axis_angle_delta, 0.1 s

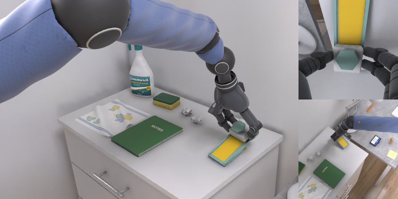R 518 -1048 75, 21 -26 -94, 80 60 1, 55, tips 0 -40 170, 15 37 171, -15 38 171. Camera -427 -874 658, 89 9 -44, 6 -99 -9

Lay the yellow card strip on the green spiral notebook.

position: -0.3 0.6 0.8; rotation: -0.72 -0.70 0.00 4.5; gripper: 3.9; thumb: 0.0 1.4 -0.4; index: 0.0 -1.2 -0.4; middle: 0.0 -1.2 -0.3
